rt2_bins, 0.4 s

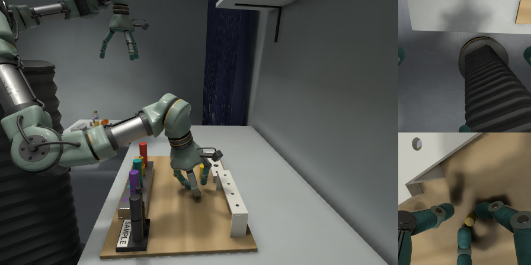R 444 -543 30, 34 -2 -94, -94 3 -34, 30, tips 0 -23 146, 20 12 147, -20 11 147. L 452 -25 360, 0 0 -100, 0 -100 0, 142, tips 0 82 147, 71 -41 147, -71 -41 147. Base. Camera 76 -1011 400, 58 74 -33, 79 -61 4

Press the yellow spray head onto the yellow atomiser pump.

0 127 128 141 129 133 130 225 128 133 127 122 125 125 135 124 125 128 128 128 128 128 128 0 128 128 128 128 128 128 128 128 128 128 128 128
